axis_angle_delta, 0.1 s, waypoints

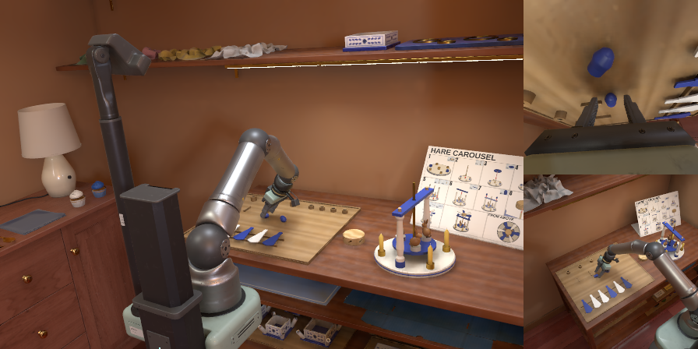R 687 229 818, 8 55 -83, -99 14 0, 47. Camera -850 -786 1594, 79 53 -32, 52 -85 -10

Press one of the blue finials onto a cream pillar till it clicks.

position: 0.1 0.8 -1.2; rotation: -0.11 -0.94 -0.32 0.2
